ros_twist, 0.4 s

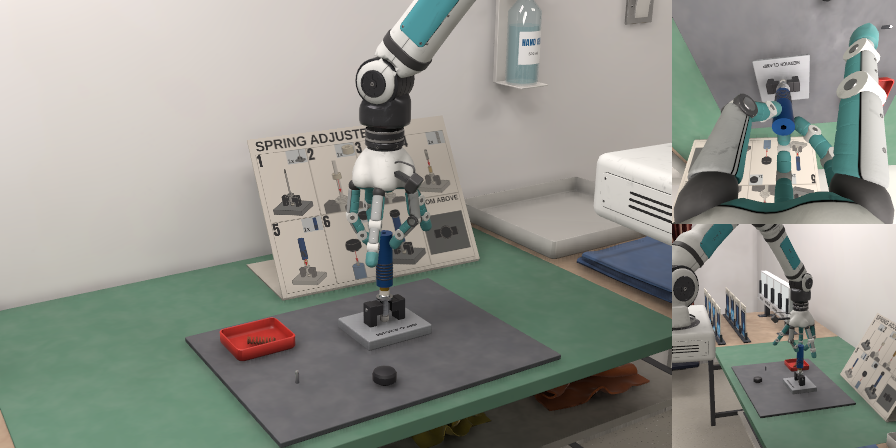R 521 315 931, 1 0 -100, 83 56 1, 22, tips 0 -18 146, 99 -32 141, 11 15 146, -12 16 146, -90 -30 145. Camera -653 934 1417, 86 -39 -33, -42 -91 -2

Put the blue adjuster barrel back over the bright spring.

twist: {linear: {x: 0.001, y: 0.000, z: -0.023}, angular: {x: 0.00, y: 0.00, z: 0.00}}
gripper: {position: 0.007}
thumb: {thumb_x: 0.000, thumb_y: 0.000, thumb_z: 0.000}
index: {index_x: 0.000, index_y: 0.000, index_z: 0.000}
middle: {middle_x: 0.000, middle_y: 0.000, middle_z: 0.000}
ring: {ring_x: 0.000, ring_y: 0.000, ring_z: 0.000}
little: {little_x: 0.000, little_y: 0.000, little_z: 0.000}
